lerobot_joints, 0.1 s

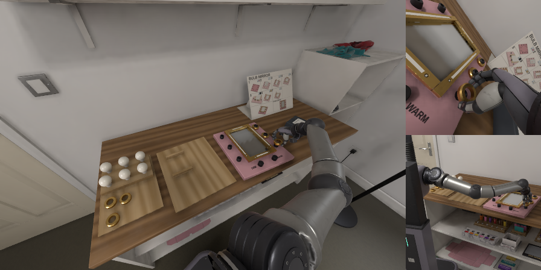R joints 133 112 67 51 -88 -66 -46, 246 -713 65, 0 -2 -100, 96 -29 0, 42, tips 13 11 105, 20 66 105, 6 65 106, -8 34 54. Torso joints 702. Base. Head -40 43. Camera 113 -57 600, 56 -47 -68, -64 -76 0
{"j1.pos": 133.3, "j2.pos": 111.9, "j3.pos": 67.2, "j4.pos": 51.3, "j5.pos": -88.2, "j6.pos": -66.3, "j7.pos": -45.9, "grip.pos": 52, "thumb_x.pos": 12.8, "thumb_y.pos": 10.6, "thumb_z.pos": 104.7, "index_x.pos": 20.4, "index_y.pos": 65.5, "index_z.pos": 105.2, "middle_x.pos": 5.7, "middle_y.pos": 65.0, "middle_z.pos": 105.8, "ring_x.pos": -8.1, "ring_y.pos": 34.5, "ring_z.pos": 54.0, "t1.pos": 701.5, "forward.pos": 0.0, "left.pos": 0.0, "turn_left.pos": 0.0, "pan.pos": -40.1, "tilt.pos": 42.9}

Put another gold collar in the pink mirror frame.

{"j1.pos": 133.5, "j2.pos": 112.1, "j3.pos": 66.4, "j4.pos": 51.3, "j5.pos": -88.0, "j6.pos": -65.7, "j7.pos": -46.1, "grip.pos": 48, "thumb_x.pos": 12.8, "thumb_y.pos": 13.3, "thumb_z.pos": 104.6, "index_x.pos": 20.4, "index_y.pos": 65.5, "index_z.pos": 105.1, "middle_x.pos": 5.6, "middle_y.pos": 62.9, "middle_z.pos": 105.4, "ring_x.pos": -8.1, "ring_y.pos": 34.4, "ring_z.pos": 54.1, "t1.pos": 701.5, "forward.pos": 0.0, "left.pos": 0.0, "turn_left.pos": 0.0, "pan.pos": -40.1, "tilt.pos": 42.9}
